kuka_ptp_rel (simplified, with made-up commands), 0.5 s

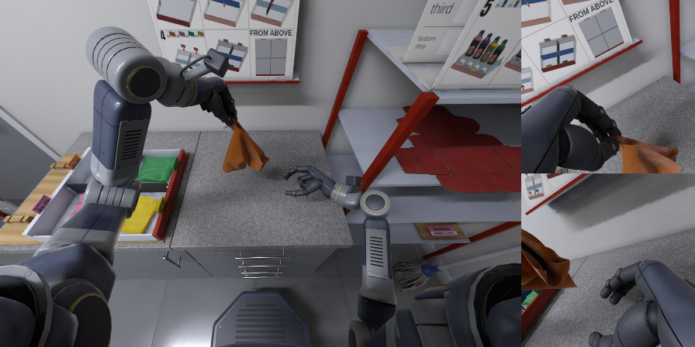R joints 94 6 -81 107 70 -70 9, 448 -87 146, -1 91 -41, 100 3 5, 43, tips 15 18 124, 24 76 126, 6 76 125, -10 41 66, -21 39 60. L joints 22 68 -35 110 47 -106 47, 494 73 352, 9 -32 -94, -98 12 -14, 0, tips 15 -42 124, 23 -52 125, 6 -51 124, -10 -43 56, -22 -42 51. Torso joints 652. Base. Head 0 52. Camera 108 -1 636, 61 0 -79, 0 -100 0

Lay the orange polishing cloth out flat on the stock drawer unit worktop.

R: PTP_REL {A1 -5.76, A2 -25.61, A3 21.48, A4 0.29, A5 -13.36, A6 -8.90, A7 -12.47}
R: GRIP(40.0)
R: SET_thumb({thumb_x 0.1, thumb_y 1.8, thumb_z 0.0})
R: SET_index({index_x 0.0, index_y -1.7, index_z 0.0})
R: SET_middle({middle_x 0.0, middle_y -1.4, middle_z 0.0})
L: PTP_REL {A1 -0.13, A2 0.22, A3 0.06, A4 0.00, A5 0.06, A6 -0.17, A7 0.17}
SET_torso({t1 -0.8})
